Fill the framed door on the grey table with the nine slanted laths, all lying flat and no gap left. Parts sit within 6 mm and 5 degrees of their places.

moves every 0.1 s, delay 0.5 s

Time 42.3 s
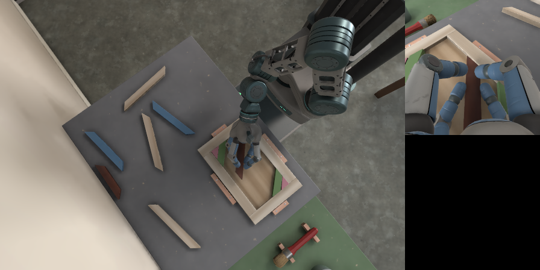C579 R534740273492556418433558547034t500477654i518500653m500529657r473500657e573647333

R502496503503500508500t500488503i517500504m500506501r492500501
R504495505506500514500m500507501r491500501
R504494506508501517500m500506501r492500501e537489497
R501495506508501516500i504500501m500503500r496500500
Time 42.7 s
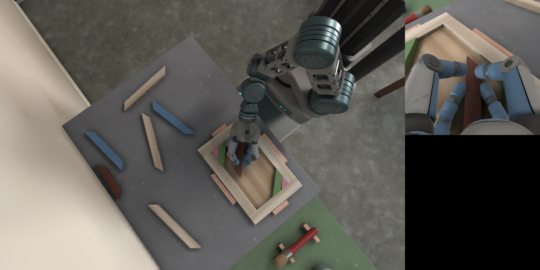C579 R534747274492557418434558548034t500477654i518500653m500529657r473500657e568651336

R495496505505501511500t500499500r499500500
R488499503r501500500
R485500502
R485500501
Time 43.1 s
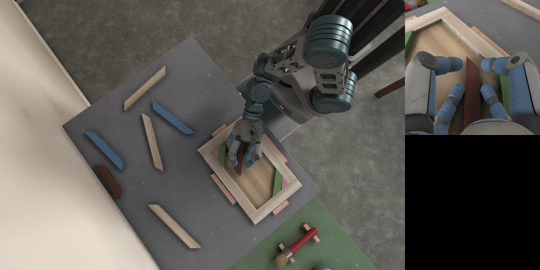C579 R535746276481561423426542552051t500465657i534500657m500535657r464500658e578648335

R487500501
R489500501
R492500501
R495500500
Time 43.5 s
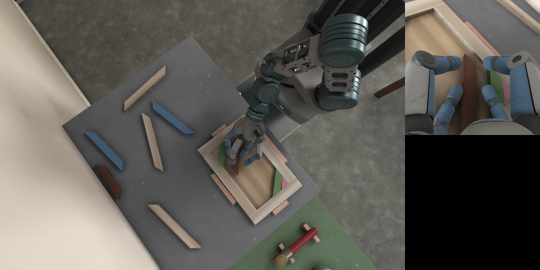C579 R531745278474562426422533554053t500464657i536500658m500536657r463500658e581647334

R497500500
hold
hold
R503500509
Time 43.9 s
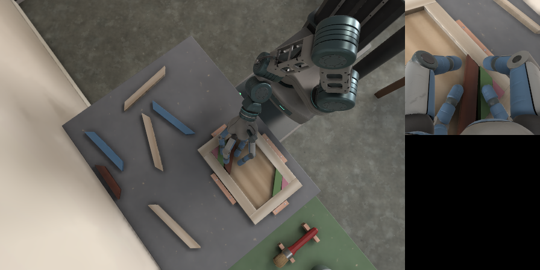C579 R526745278474562426422533554053t500464657i536500658m500536657r464500658e578648334

R506500518e501497507
R505500523e496495506
R501500520e492495503
R498500511
R497500503
